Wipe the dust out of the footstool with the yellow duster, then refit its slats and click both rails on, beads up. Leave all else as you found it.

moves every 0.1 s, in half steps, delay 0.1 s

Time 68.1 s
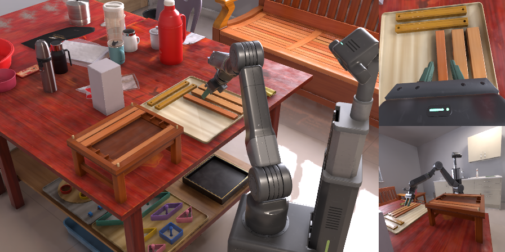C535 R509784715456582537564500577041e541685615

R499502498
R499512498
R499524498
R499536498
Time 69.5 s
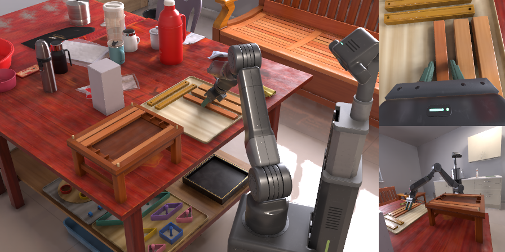C535 R509795715456582537564500577041e539690620

hold
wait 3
R501476497
R499454494500498500500
R491430480500492500500
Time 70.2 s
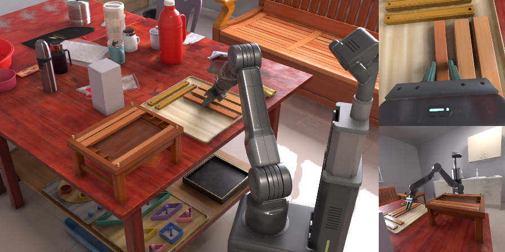C535 R509792715456582537564500577031e540687617

R480420461502486499500
R468420440504478498500
R462428427503470496500
R457436421503466496500
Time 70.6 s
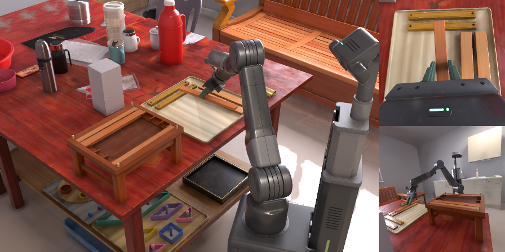C535 R504777706452582532553498585031e540678606

R455442417505464497500
R455446413505464497500
R455446413504464498500
R453448414504464498500
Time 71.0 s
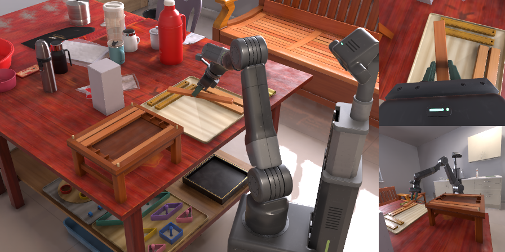C535 R495766690448582523532494594031e540672596

R455450413504466498500
R454452411505466497500
R453454409505464497500
R451458408504464500500
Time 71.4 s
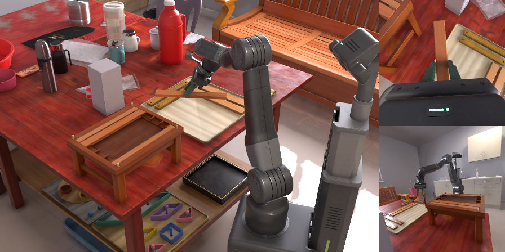C535 R484754669445582511504489599031e541665580

R451464408504466500500
R452474406504466500500
R450484402504466500500
R450494402504466500500
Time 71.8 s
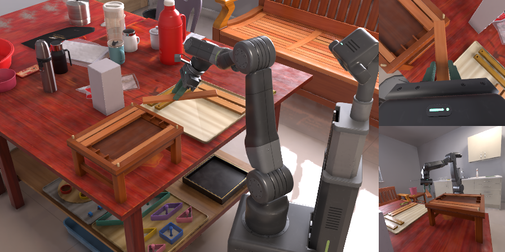C535 R474748652444583501481486597031e541663572

R450498402505466502500
R450498402505464502500
R450496402505464502500
R448494403504466503500
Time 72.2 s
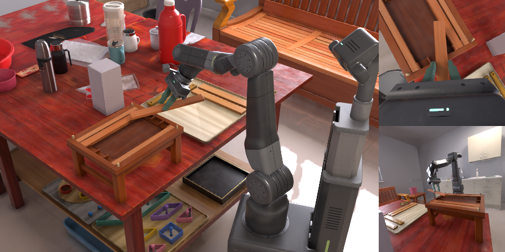C535 R462747628445583488454481587031e542661563

R450494402504466503500
R453496403504466503500
R453500403504466503500
R453508409504472503500
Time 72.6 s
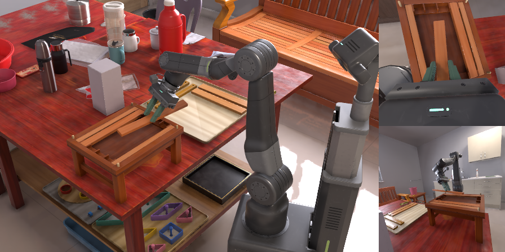C535 R451747607448582477434478572031e540660558

R457518416504480503500
R469522437501490502500
R479520459
R492510482
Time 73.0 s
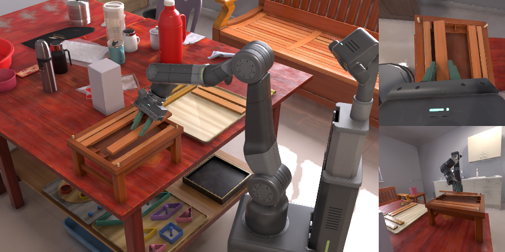C535 R443751592450582472426476562031e538660556

R499502494
R502498499
hold
R500500500
R502510499
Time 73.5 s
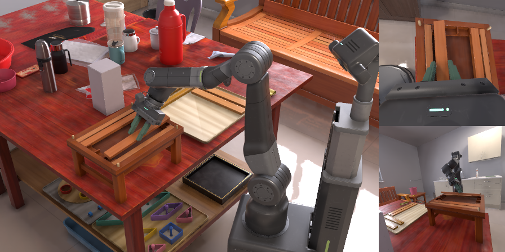C535 R442752590450582472426476563031e538660556

R502516499
R500512496
R497504493499500503500
R497504495495500504500
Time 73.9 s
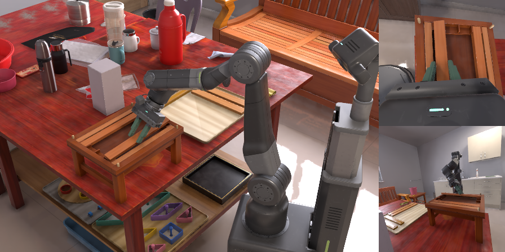C535 R442754590450582472426476563031e537661557

R499506498494500505500
R503506496
R506502495498500501500
R505500497491500491500
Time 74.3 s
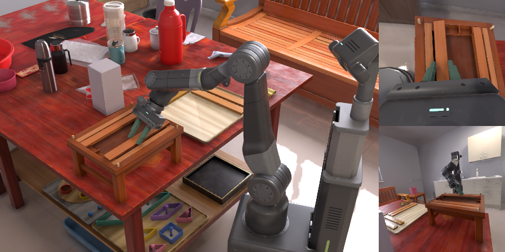C535 R442756589448579469426476563031e536661558

R502502499484500479500
R500504500479500474500
R500504500480500476500
R500502500487500486500
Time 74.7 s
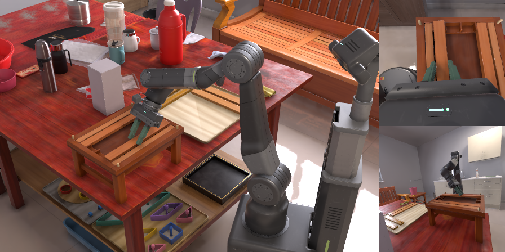C535 R442756590459582460424494565031e529663562

R500502500496500495510
R500498500500500500508
hold
hold
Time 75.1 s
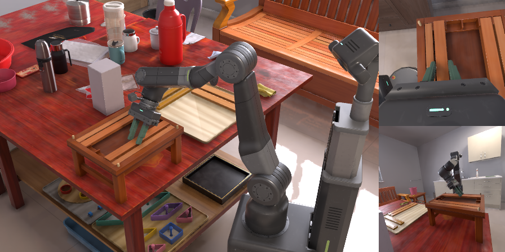C535 R441757590463582456424500565041e527664563

R502500499
hold
hold
hold
hold
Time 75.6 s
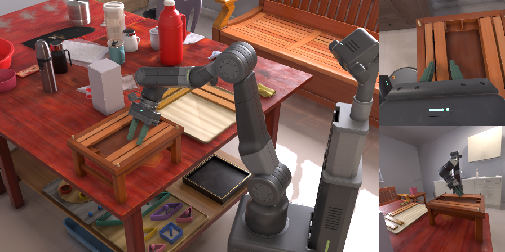C535 R441757590463582457424500565039e527664563

hold
R503476501
R507456510500502500509
R522450534500508500500
R537460560500516500500
R549476581501524502500
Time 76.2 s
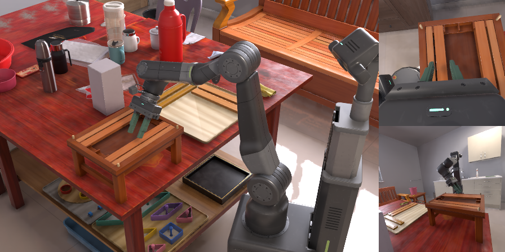C535 R444749595461582458427500568040e532663563

R554492592500532500500
R555502595500534500500
R554510596500534500500
R555514595500534500500
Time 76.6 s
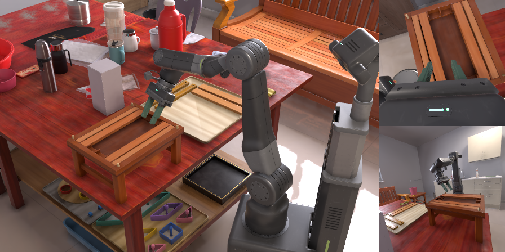C535 R455747615452582468444500583048e537662567

R556516597500534500500
R555518595500534500500
R554522596502536499500
R553526595502536499500
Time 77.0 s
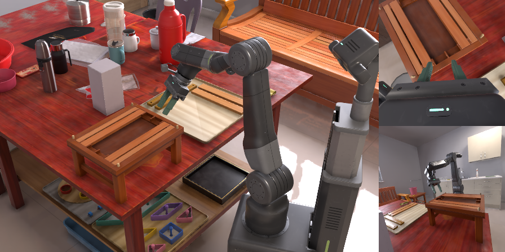C535 R467751636445581480467501594048e539663573

R553528595500534500500
R555530594500534500500
R555532594502534499500
R554534592502536499500
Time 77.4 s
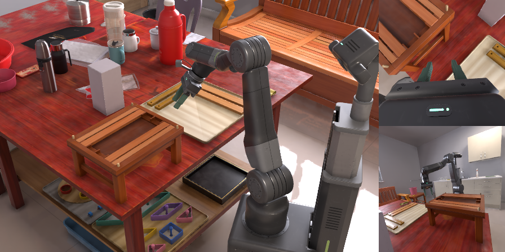C535 R479758657442581495493501600048e540666583

R552534593503536501500
R555534594503534501500
R555534594500534500500
R554534592500534500500
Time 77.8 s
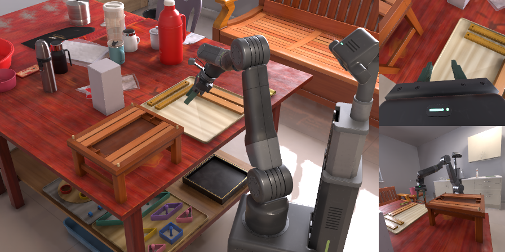C535 R491766678443581511518500598048e541671594

R554532592502536499500
R556532593502536499500
R556534593502534499500
R556534593502534499500
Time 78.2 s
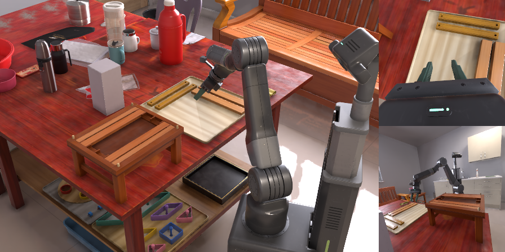C535 R503773698447581525543500590048e542678605

R556534591500534500500
R554532587500528500500
R550530583502520499500
R538522564503512501500
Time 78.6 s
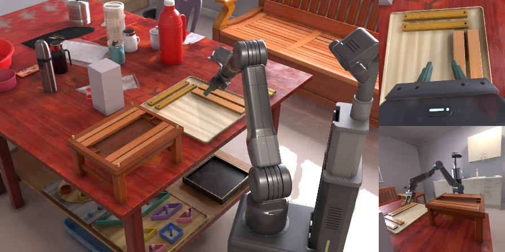C535 R513780716453582535561501580048e543684615

R527516543
R514506520
hold
hold
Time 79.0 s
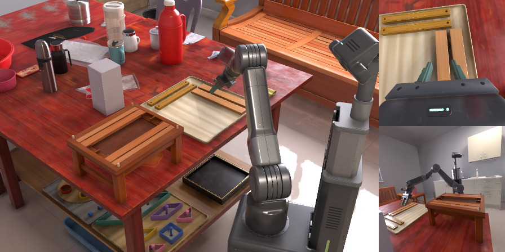C535 R519784727455581538565501576048e545691622

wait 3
R501498497500500500504
hold
hold
R499498498
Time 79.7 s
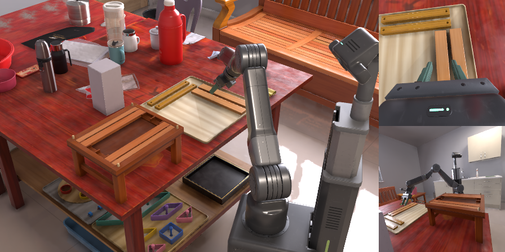C535 R519784726455581538565500576048e545691622

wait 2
R501498497500500500497
hold
R499500498498500501500
R499502498494500505500
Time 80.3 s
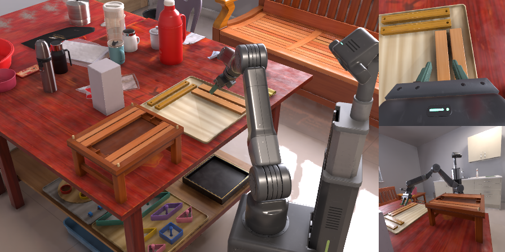C535 R519784726455581537565501576049e545691622

R500508500489500510500
R501512497483500515500
R500514496480500518500
R501512497480500518500
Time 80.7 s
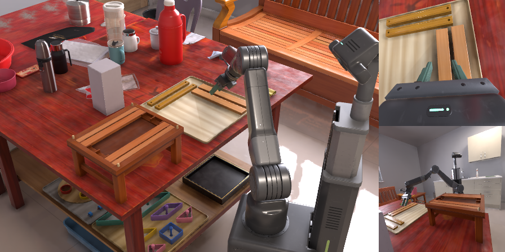C535 R519787726447580528564516575049e548695627

R501510497483500515500
R499508498487500510500
R499508498493500508500
R501514497
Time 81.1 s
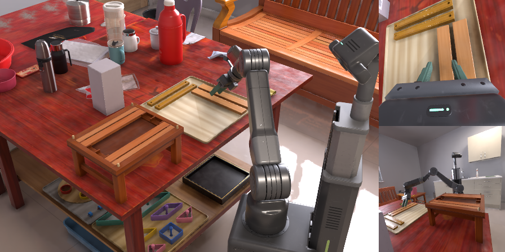C535 R519789726440578520562529573049e550700631

R501514497
R499510498
R500506500
R504502503
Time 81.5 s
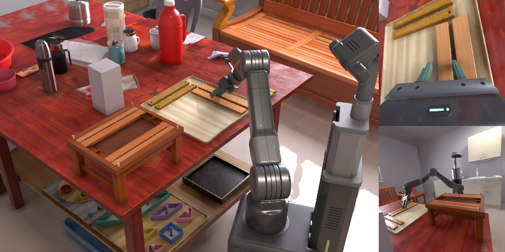C535 R519792726440577520562530573049e550701632

R505502502506500495500
R502508499517500485500
R496510497527500477500
R498512496529502473500
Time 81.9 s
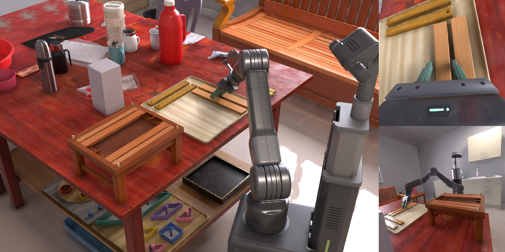C535 R519794727447580528564515575049e548698629

R498510496524500480500
R498504496513500490500
R501500497505500496500
hold
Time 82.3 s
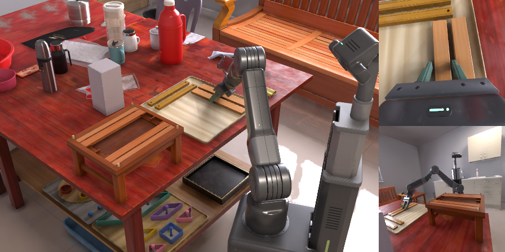C535 R519795726455581538565500576049e545695626

hold
R499498498500500500481
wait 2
R502498499
hold
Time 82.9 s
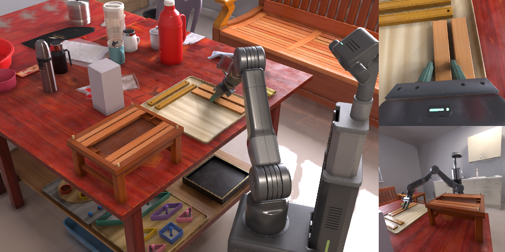C535 R519795726455581538565500576041e545695626

hold
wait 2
R499476498
R497450493
R482426475502492499500
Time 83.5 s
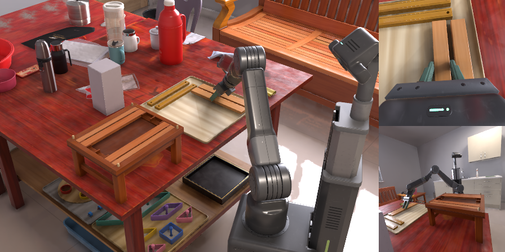C535 R519790726455581538565500576041e545693624

R466418456502484499500
R452422439503476496500
R443434425503468496500
R437442417503466496500
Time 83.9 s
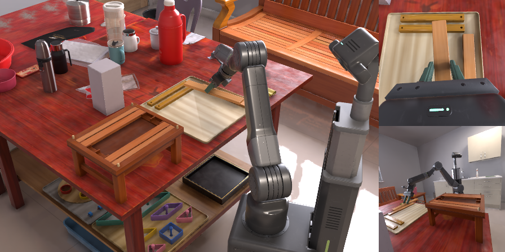C535 R509775714451581531551497586041e543683612

R434446416502464499500
R434450416502464499500
R434452416504466498500
R434450414504466498500
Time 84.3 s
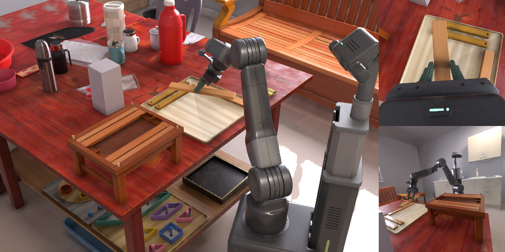C535 R495764696446582520527494596041e540675601

R434452411504464498500
R435454413504464498500
R434456414504466498500
R434456414504466500500
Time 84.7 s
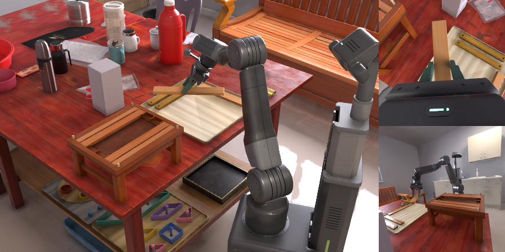C535 R481754678444582508501491600041e538669590

R434456411504464500500
R434460411503464501500
R434466410503466501500
R432474410504466500500
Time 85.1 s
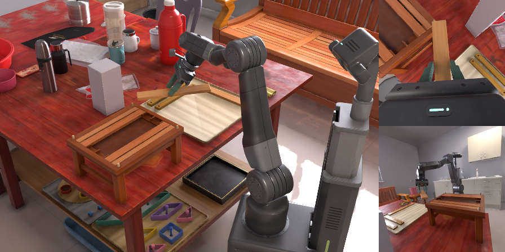C535 R466746659443582496476488596041e536666580

R431482409504464500500
R430488407503464501500
R432492406503466501500
R430496407504466503500
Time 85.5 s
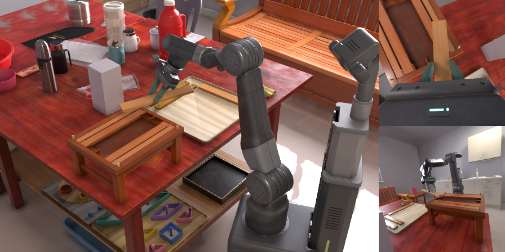C535 R451744639446582483451486586041e532665575

R431500409504466503500
R433504408504466503500
R433510408504466503500
R435518413504472503500
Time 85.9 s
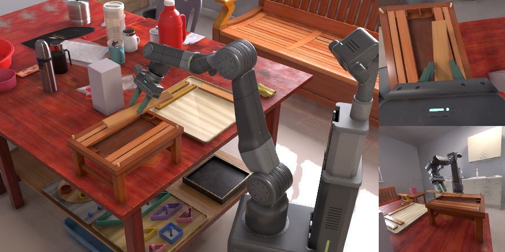C535 R436745619450582472431482570041e526666571

R441526421503480501500
R456526439501490502500
R471522461501496502500
R488510479
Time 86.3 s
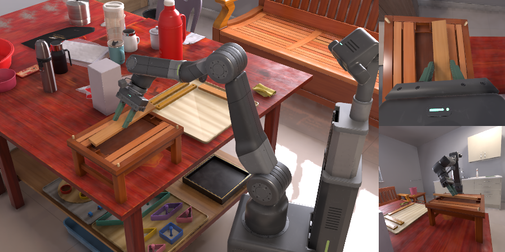C535 R425751606453582469425481563041e520668568

hold
R502498499
hold
hold
hold
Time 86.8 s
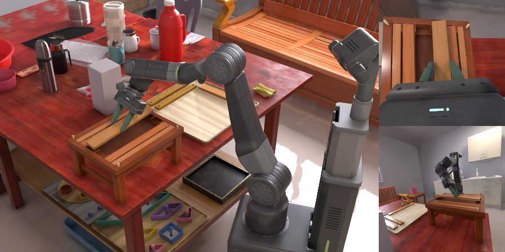C535 R425752605452582469425481563041e520668568

R502508499
R502516499
R500514496498500501500
R497504493
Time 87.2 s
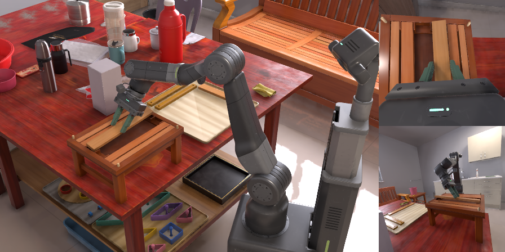C535 R425754605452582468425481563041e519668569

R497504495497500504500
R501506497494502505500
R505506496
R506500495498500501500
